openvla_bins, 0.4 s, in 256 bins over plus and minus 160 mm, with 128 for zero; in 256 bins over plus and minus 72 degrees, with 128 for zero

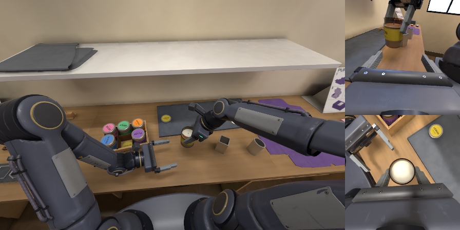R 75 91 572, -46 48 75, 34 -68 65, 66. L -11 171 569, 95 -11 30, 28 69 -66, 110. Base. Head -8 46. Camera 635, 0 -69 -73

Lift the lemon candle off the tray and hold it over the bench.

73 163 105 128 120 121 130 128 128 128 128 128 128 185 128 128 128 128 128
